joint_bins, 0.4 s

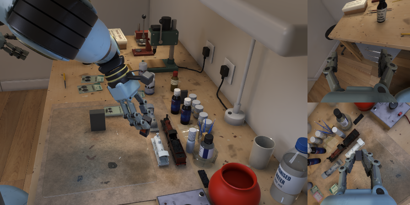R joints -37 79 121 30 -76 -46, 282 -555 127, 14 -48 -86, -99 -5 -13, 16. L joints -15 10 109 23 -34 141, 473 246 93, 85 -18 -50, -38 -86 -34, 104. Torso joints 510. Camera -246 -893 599, 72 43 -54, 54 -84 5

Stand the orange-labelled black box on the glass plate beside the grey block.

132 65 154 62 103 55 0 128 128 127 128 129 127 255 129
